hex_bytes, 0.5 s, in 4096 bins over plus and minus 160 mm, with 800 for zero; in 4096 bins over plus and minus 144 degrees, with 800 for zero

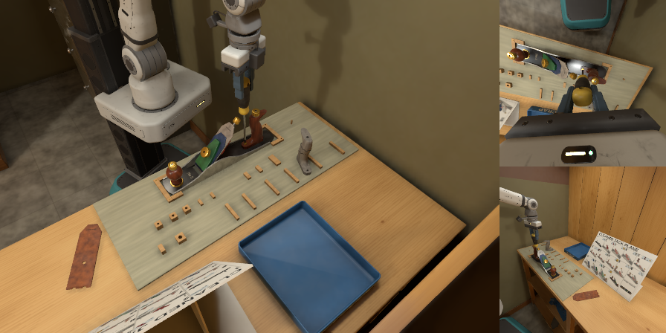R -10 481 671, 0 100 0, 55 0 83, 31. Camera 1510, 1 75 66, 100 -1 0

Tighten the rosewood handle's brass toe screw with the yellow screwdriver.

7E88258018017FDB8DCDF
